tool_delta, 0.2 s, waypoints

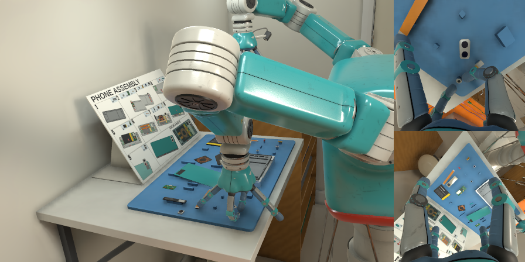R 135 215 1122, 0 100 0, -40 0 -91, 126, tips 0 -73 123, 72 0 123, 0 72 123, -72 0 123. L 55 464 703, -1 100 0, 42 0 91, 19, tips 0 16 111, 96 0 109, 0 -16 111, -96 0 109. Base. Camera 480, -3 33 94, 100 9 0

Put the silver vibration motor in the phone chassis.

L500500500500500500496t500496500i499500500m500504500r501500500 B500500500
